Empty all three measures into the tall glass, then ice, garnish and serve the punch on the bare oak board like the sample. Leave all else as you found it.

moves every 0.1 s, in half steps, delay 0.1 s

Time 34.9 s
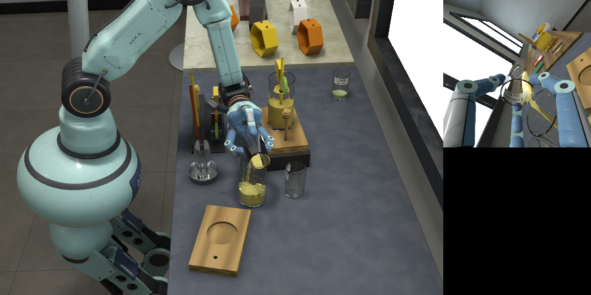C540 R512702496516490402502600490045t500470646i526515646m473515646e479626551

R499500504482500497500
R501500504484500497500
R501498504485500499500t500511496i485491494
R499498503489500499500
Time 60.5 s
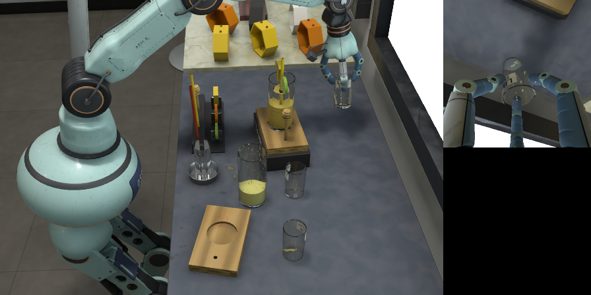C540 R578710573518598498509500600045t500469646i527515646m473515646e484634554

R518542593520506502500
R520542592521506499500
R517540591521506499500
R517538585519504500500
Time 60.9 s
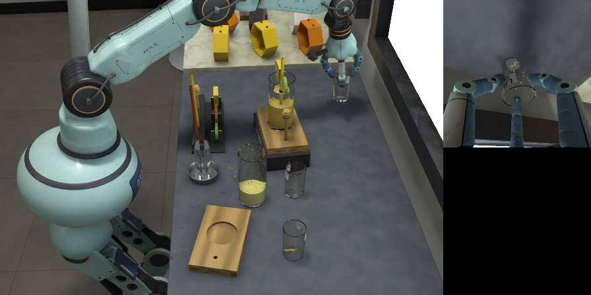C540 R582719594517598512514485598045t500469645i527515646m473515646e490645561

R516538575517504501500
R512538557513504500500
R507534535508502499500
R503526516506500500500
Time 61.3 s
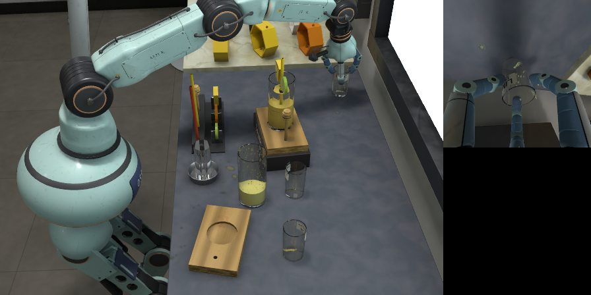C540 R585728611517596523517474595045t500469645i527515646m473515646e494658567

R501520504
R500512500
R500508500t500510497i489492496m511494497
Rt500499500i500499500m501500500
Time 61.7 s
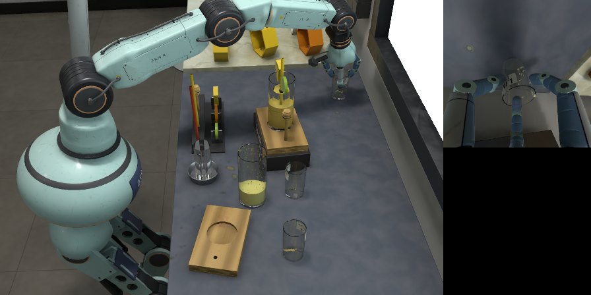C540 R586732613516595526517472594045t500470645i527515646m473515646e495661567

Rt500497500i502501500m498501500
Rt500496500i503501500m496501500
Rt500496500i502501500
Rt500498500i502501500
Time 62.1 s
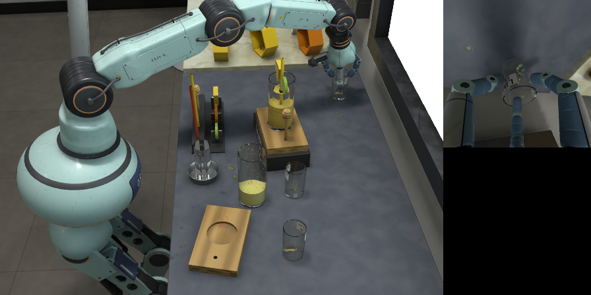C540 R586732613517595526517471594051t500467645i529517646m471517646e495662567

Rm498501500
Rt500499501i502501500m498502500
Rt500498501
hold
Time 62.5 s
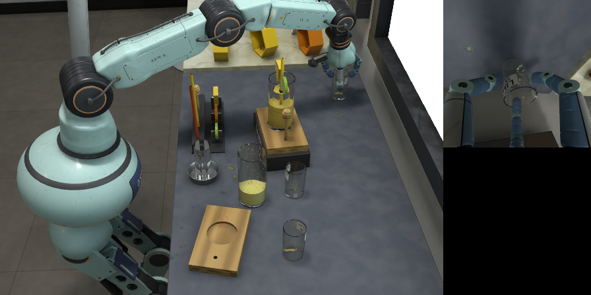C540 R586733613516595526517472594056t500464646i531518646m468517647e495662567

Ri501501500
Rt500499500
hold
R500494500
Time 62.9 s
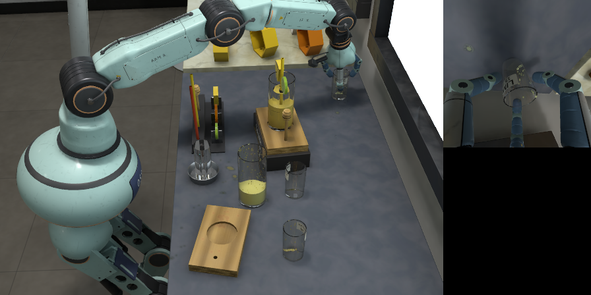C540 R586733613516595526517472594059t500463646i532519646m467519647e495662567

R500486500
R500470500t500494500i506503500m495503500
R500452500
R491438497t500498500i502501500m498502500
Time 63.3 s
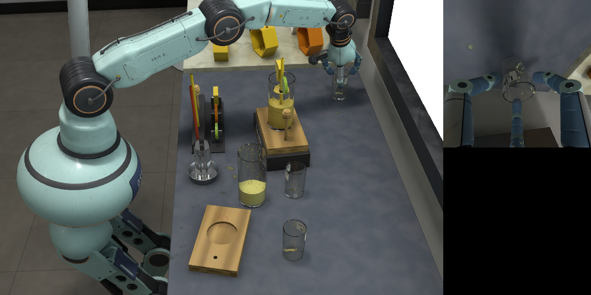C540 R586729613517595526517472594061t500461646i533519646m467519647e495660567

R479432492498500501500
R461432485
R442442477497500503500
R426448472495500504500
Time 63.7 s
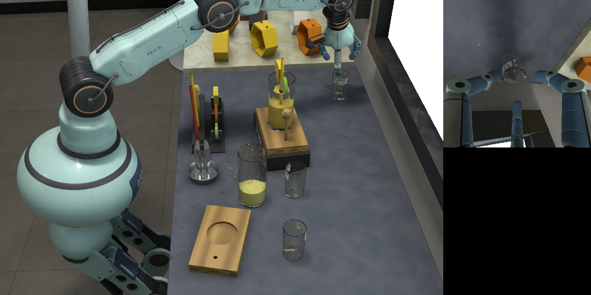C540 R581715611517595525517472595067t500459646i536521646m464521647e490648566

R417450471495500504500
R414450467495500504500
R413454465494500506500
R414454467494500506500
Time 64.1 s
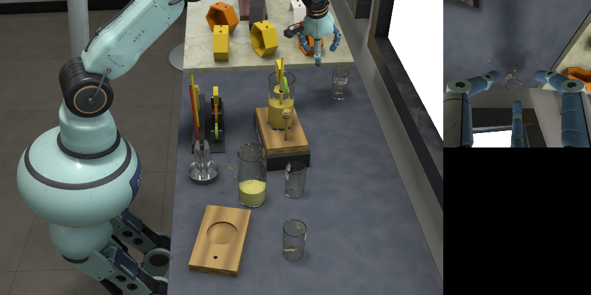C540 R563704604515596522518475595066t500459646i536520646m464521647e476626560

R414454467495500504500
R414454467495500504500
R412452468494500506500
R412452468494500506500
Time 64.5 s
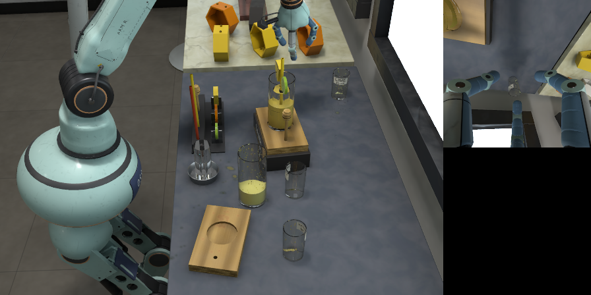C540 R544695597513597519519479596066t500459646i536520646m464521647e460611554

R414454467494500506500
R419458464
R421468459495498504500
R428484448494498506500
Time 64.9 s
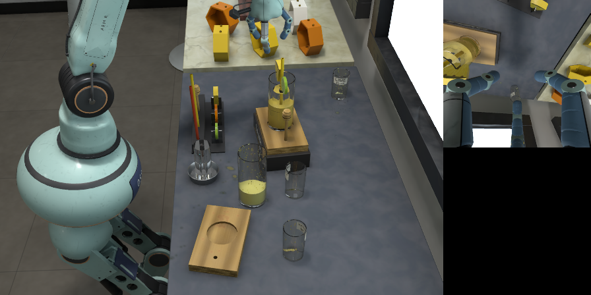C540 R525685589510598515519483597066t500459646i536520646m464521647e443601547

R437504436494500506500
R447520427495500504500
R451532421495500504500
R454538418493500504500
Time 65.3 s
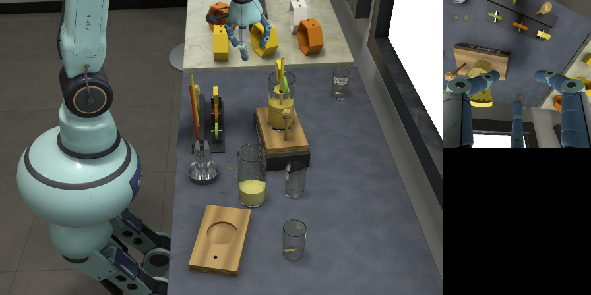C540 R510686576508599511519487597066t500459646i536520646m464521647e429597541

R454538418493500504500
R454538418493500504500
R454538418495500504500
R454540418495500504500
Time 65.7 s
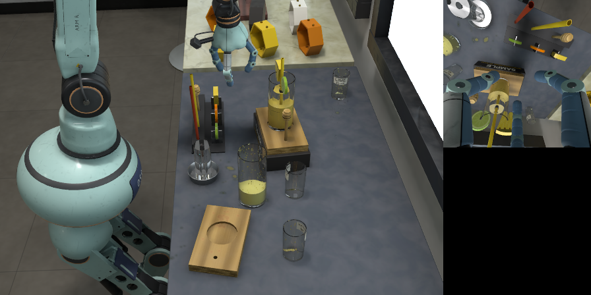C540 R500694557505600507519492598066t500459646i535520646m464521647e421595538

R452540417493500504500
R454538418493500504500
R454538416495502504500
R457538421494502502500
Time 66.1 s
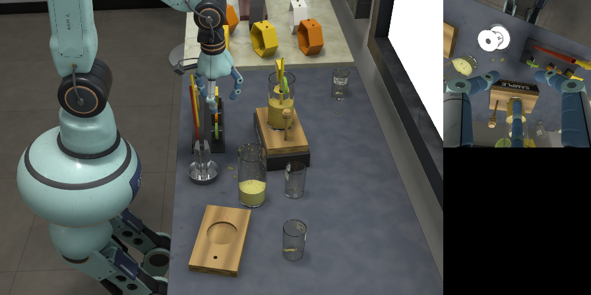C540 R490703539502600504519495598066t500459646i535520646m464521647e416595539

R460534429492500502500
R469524445
R482516464
R489510480496500501500
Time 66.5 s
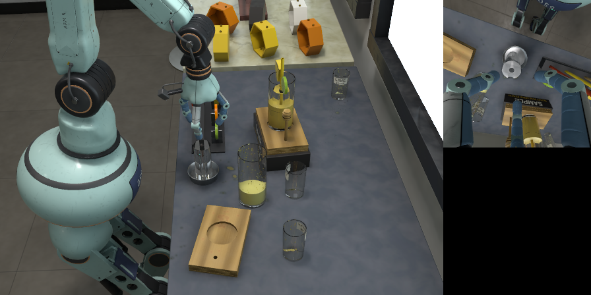C540 R481710524501600501520498598066t500459646i535520646m465521647e415595541

hold
R499500498
hold
hold
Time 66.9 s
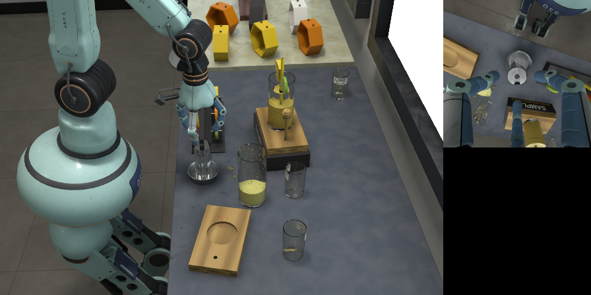C540 R480712522500600500520500598066t500459646i535520646m465521647e415595541

R503508501
R503516501
R500526500
R500536500t500506500i495497500m505497500
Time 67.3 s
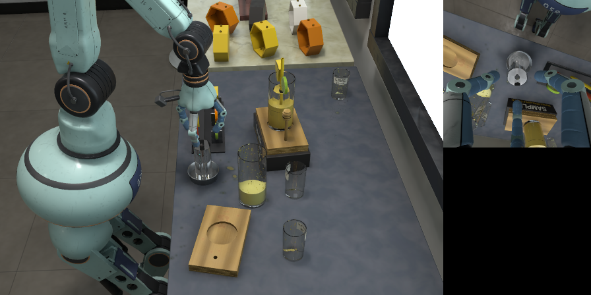C540 R480713522500600500520500598066t500459646i535520646m464521647e417595541

R500538500t500512500i490494500m510494500
R500534500t500512500m510494500
R500524500t500510500i490494500m510494500
R500514500t500507498i491495498m509494497
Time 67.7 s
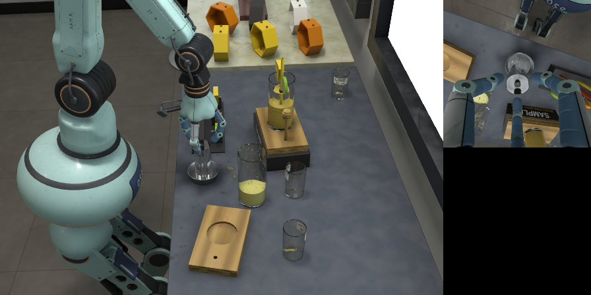C540 R480721522500600500520500598048t500469646i528516646m472517647e424596539

R500506500t500517494i479488491m521487490
Rt500521490i475485486m526485485
Rt500519492i477487488m524487488
Rm522487488
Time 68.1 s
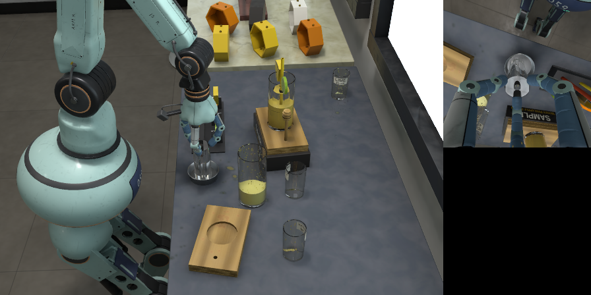C540 R480723522500600500520500598037t500474646i523513646m477513646e425596538

Rt500517493i479488489m521487489
hold
R500498500t500516493i480488490m520488490
R500490500
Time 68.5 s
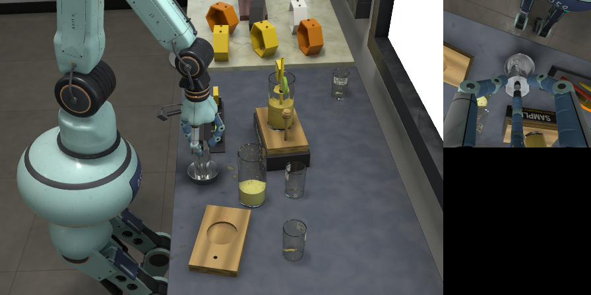C540 R480723522500600500520500598036t500474646i523513646m477513646e425596538

R500476500
R502454499
R506434498
R514422491501498502500
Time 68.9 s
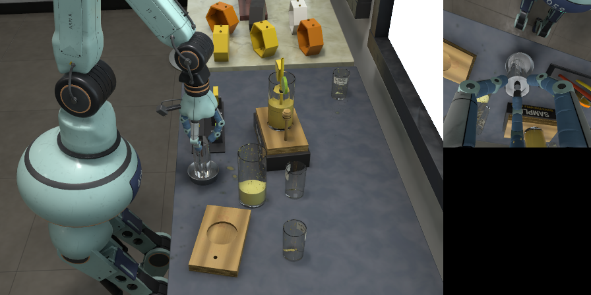C540 R480718521500600500520500598037t500474646i523513646m477513646e420595540

R524414484501496502500
R538412475500494500500
R547412470500492500500
R552416466500492500500
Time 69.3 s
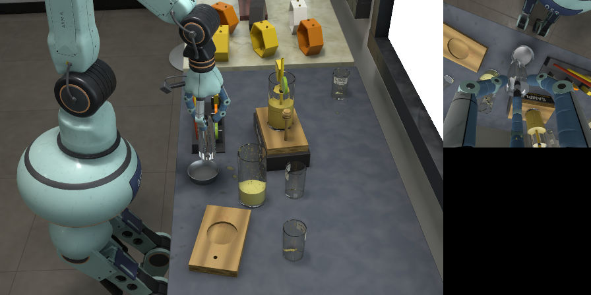C540 R485699518500600500517500598037t500474646i523513646m477513646e414595542

R555422461500492500500
R560440457500492500500
R567460455500492500500
R569480454500492500500
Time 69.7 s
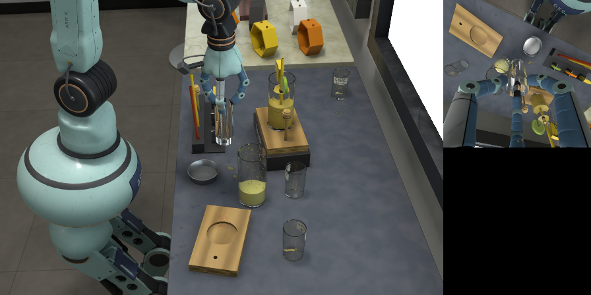C540 R497682510500600500511500599037t500474646i523513646m477513646e421595540

R563494456500494500500
R546500468499496498500
R529500480499498498500
R512498492
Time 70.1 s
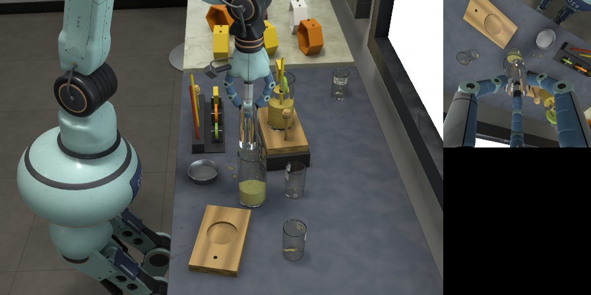C540 R510680501500600500506500600037t500474646i523513646m477513646e434598534

hold
hold
hold
R500500500
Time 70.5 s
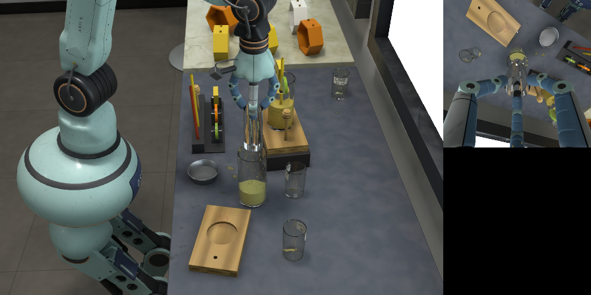C540 R512679500500600500506500600037t500474646i523513646m477513646e435598533

R500506500
R497514499
R496528499
R496546499
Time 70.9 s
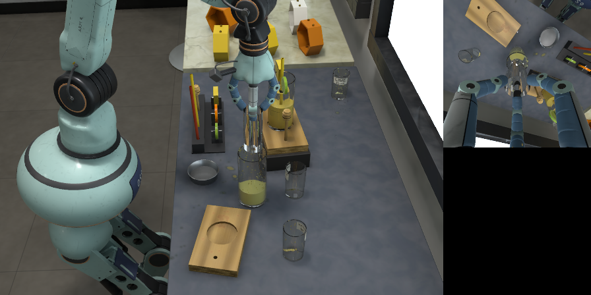C540 R512681500500600500506500600037t500474646i523513646m477513646e436598533

R498564501m519489491
R498572501
R498572501
R498564501
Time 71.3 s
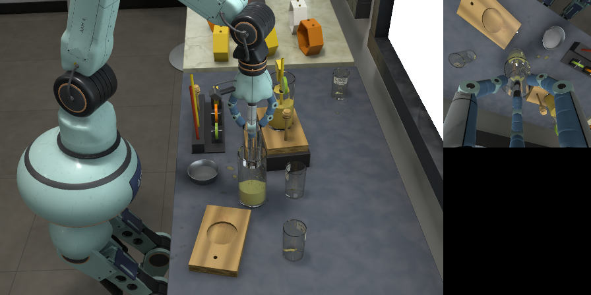C540 R511694500500600500506500600037t500474646i523513646m477513646e439600532

R500552500
R500538500
R500526500
R500516500
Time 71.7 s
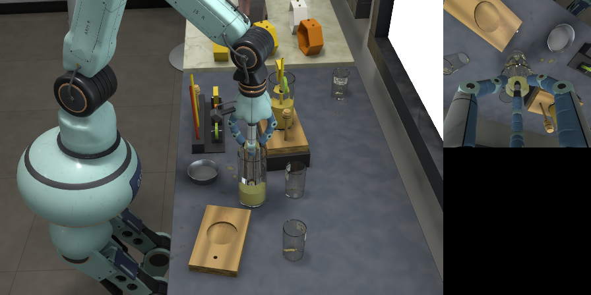C540 R511706500500600500506500600037t500474646i523513646m477513646e443601530

R498510501t500508497i490493495m510494496
Rt500499500i499500500m501500500
Rt500498500i502501500m498501500
Rt500496500i503502500m497502500
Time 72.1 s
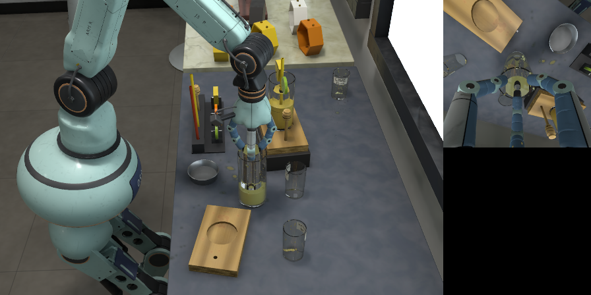C540 R511709500500600500506500600038t500473646i524513646m477514646e445602530

Rt500494500i505503500m495503500
Ri505503501m495503501
Rt500496501
hold
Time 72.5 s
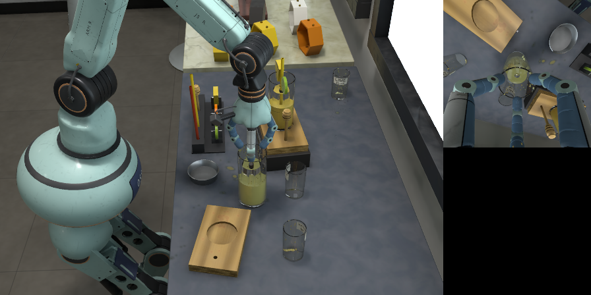C540 R511709500500600500506500600048t500468646i528516646m473516646e444602530

R500496500m498501500
R500490500m499500500
R502482499m499500500
R502472499
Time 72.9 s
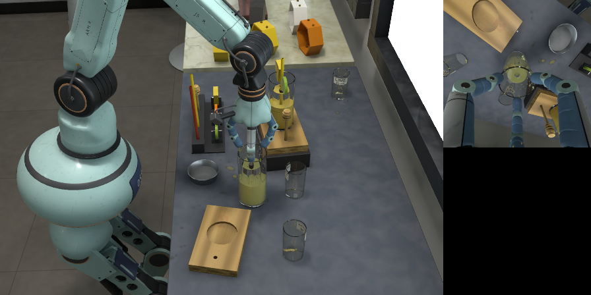C540 R511708500500600500506500600052t500466647i529517647m471517647e444602530

R500464500
R500462500
R500468500
R500478500
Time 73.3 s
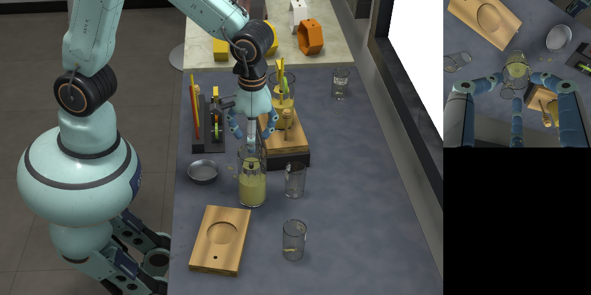C540 R511701500500600500506500600052t500466647i529517647m470517647e441600531

R500488500
hold
hold
hold
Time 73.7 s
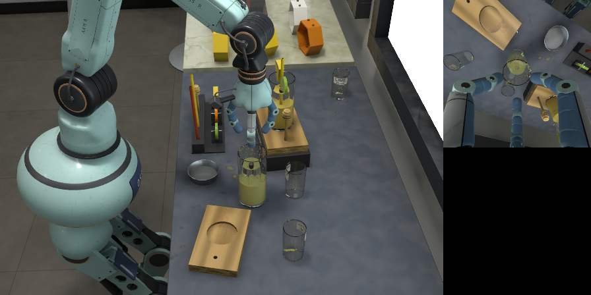C540 R511697500500600500506500600052t500466647i529517647m470517647e440600532

R495498510500502500500
R487494523500506500500t500506500i495497500m505497500
R476486544499512498500t500512500i489494500m510494500
R466482562499518498500t500512500m510494500
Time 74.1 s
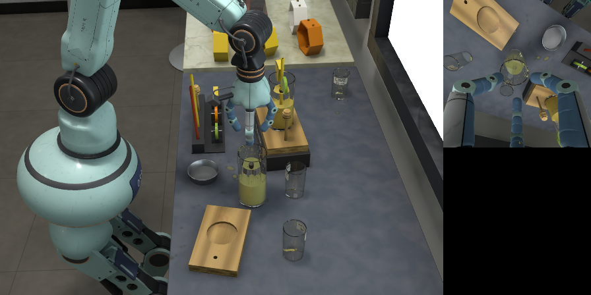C540 R510697502500600500508500600051t500467647i529516647m471517647e438599533

R456476578497522499500t500503499i496498499m504498499
R453474587497524499500t500512495i485491493m516491493
R452474590499526498500t500504499i495497498m505497498
R450476592499526498500t500513495i485491493m515492493
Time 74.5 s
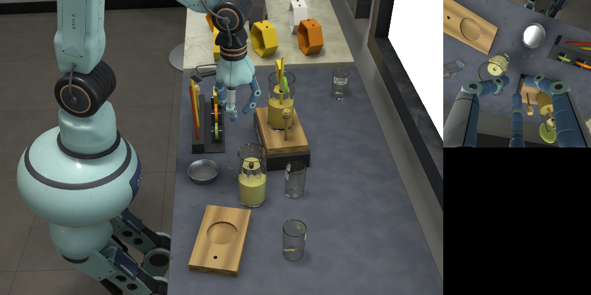C540 R501692518502600498524502597027t500478646i518510645m481511645e424596539

R450482590500526500500t500497503i504503504m496502504
R450490592500526500500t500503499i496498499m504497499
R451498594499526498500t500494503i508505504m492504504
R449504595501526497500m495503502
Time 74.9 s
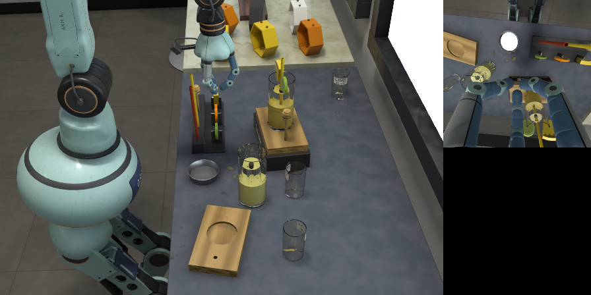C540 R490688538504600496543502590013t500484645i512507644m488507644e408595539

R447506595501526497500t500496502
R448508593499524498500
R454508585500522500500
R460508572502520499500
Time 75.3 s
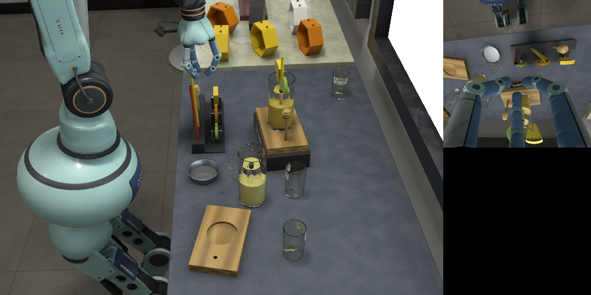C540 R479690558506600494560501580023t500480646i517510646m483510646e402595530

R471506554502514499500
R481504533502508499500
R490502516
R497502505501502502500
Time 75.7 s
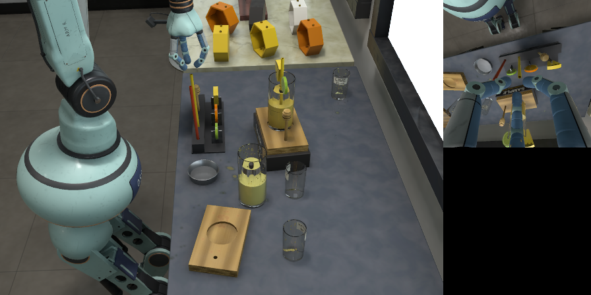C540 R472691570506600494568500573023t500480646i517510646m483510646e405596526

hold
hold
R501504502
R501510502
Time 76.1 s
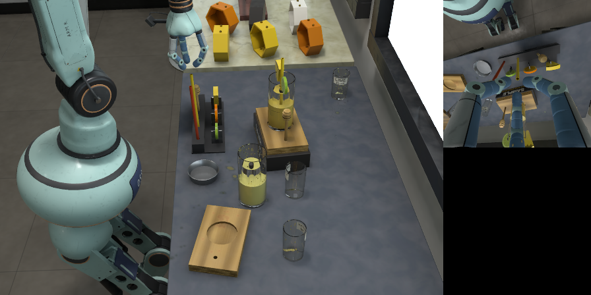C540 R472691570506600494569501573023t500480646i517510646m483510646e406596527

R502520499501500497500
R504528499
R502534499
R501538497
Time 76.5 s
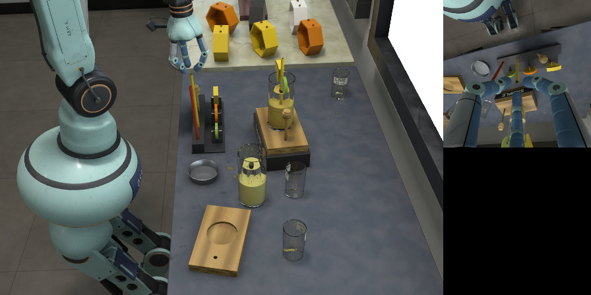C540 R473695571507600494569500573023t500480646i517510646m483510646e407595528

R503534497
R501528497t500505500i497498500m504498500
R502520499
R500512500t500505500
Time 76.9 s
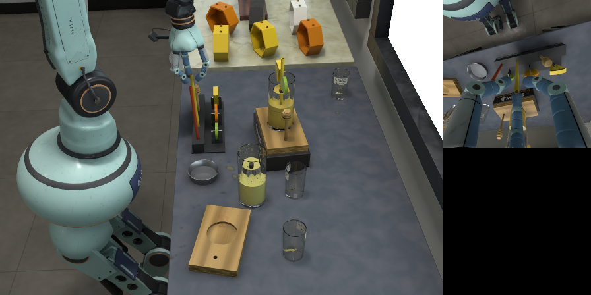C540 R473703570507600494569500573022t500481647i517510646m483510646e410595530

R500506500t500505500i497498500m504498500
Rt500505500i497498500m504498500
Rt500504500i497498500m504498500
Ri497498500m504498500
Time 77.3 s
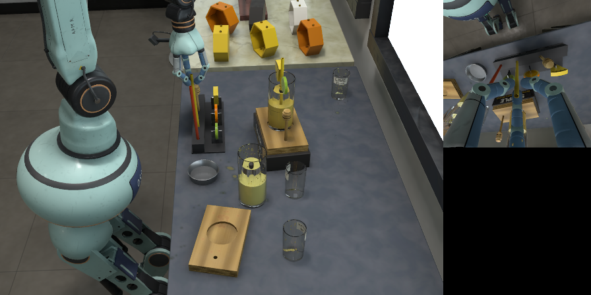C540 R473704570507600494569499573011t500488647i513507646m488507646e411595531

Ri497498500
Rt500502499i499499499m502498499
R500498500t500504498i498499498m503498497
R500490500
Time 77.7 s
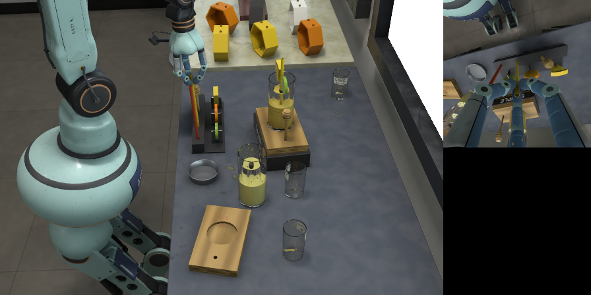C540 R473704570507600494569499573006t500489647i510505646m490506647e411595531

R499480503i497499499m503497498
R497462503t500503499
R499444503
R508434498500502500500t500504499i498498499m504497498
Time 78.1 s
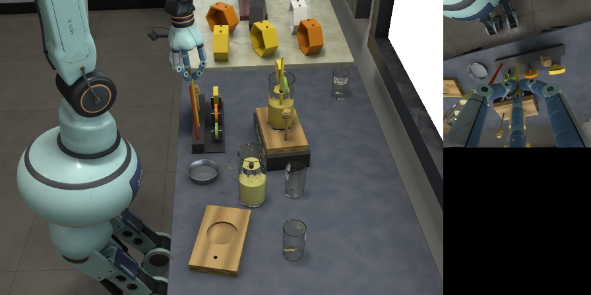C540 R473700570507600494569499573005t500491646i509505645m491506646e409595529

R518436490501506502500t500504498i497498498
R538446475503514501500t500505498i496497498m506496497
R557458462502518499500
R570466452503522501500
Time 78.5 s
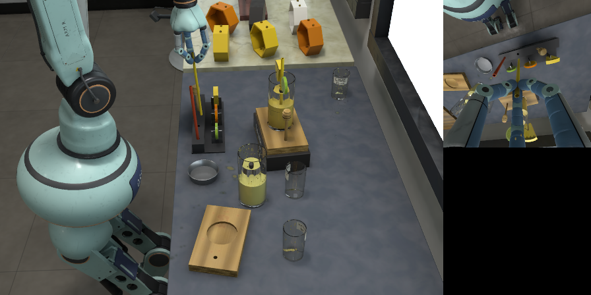C540 R477686568506600495573499569004t500491646i509505645m491506646e404595528

R576472443503524501500
R576474435502526499500
R567474429500526500500
R559474422500526500500
